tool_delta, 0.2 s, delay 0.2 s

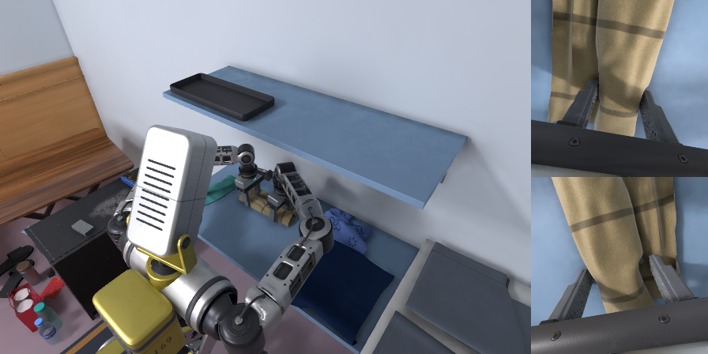R 31 857 850, -9 99 8, 65 0 76, 71. L -73 857 926, 7 100 -6, -65 0 -76, 50. Base. Camera 873, -2 63 78, 100 3 0

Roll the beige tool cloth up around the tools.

R501495499500500500494 L500500500500500500497 B500500500
